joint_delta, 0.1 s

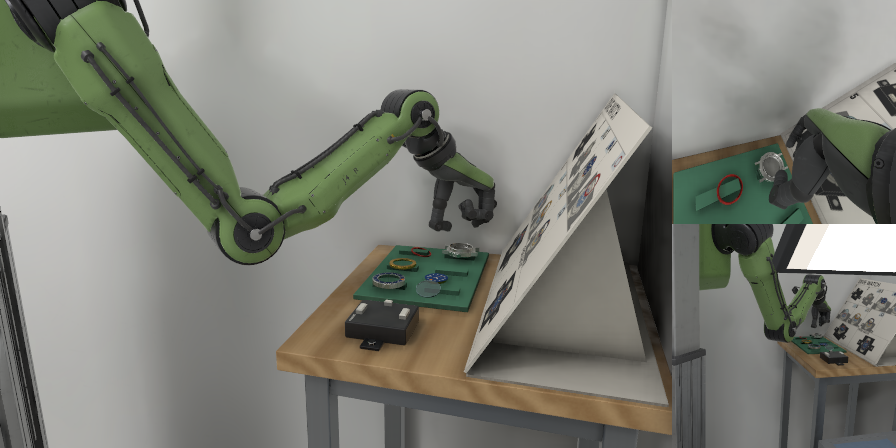R joints 27 2 96 -87 2, 608 -169 53, 0 0 -100, 100 -4 0, 24, tips 16 20 106, 17 74 108, 6 43 75, -10 40 66. Torso joints 723. Base. Camera 58 -939 331, 38 89 -27, 92 -40 -3

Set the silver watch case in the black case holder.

R490499492519500501t500500500i500500500m500500500r500500499 B500500500
